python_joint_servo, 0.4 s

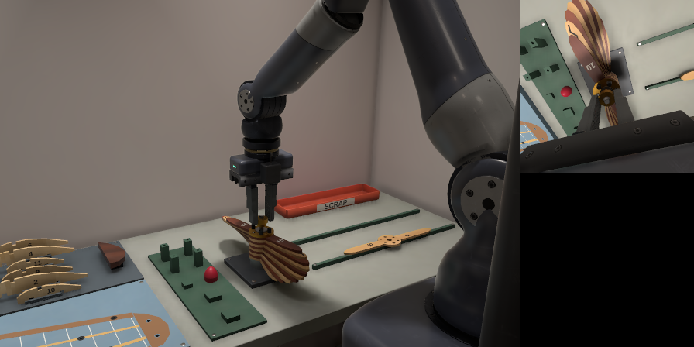R joints -13 38 93 0 49 -166, 484 103 113, 0 0 -100, -2 -100 0, 24. Torso joints 519. Base. Camera -277 539 476, 83 -47 -30, -50 -87 0
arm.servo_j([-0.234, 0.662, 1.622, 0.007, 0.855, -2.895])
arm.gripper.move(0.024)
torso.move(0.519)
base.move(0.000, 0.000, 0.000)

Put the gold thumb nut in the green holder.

arm.servo_j([-0.235, 0.642, 1.620, 0.005, 0.875, -2.803])
arm.gripper.move(0.019)
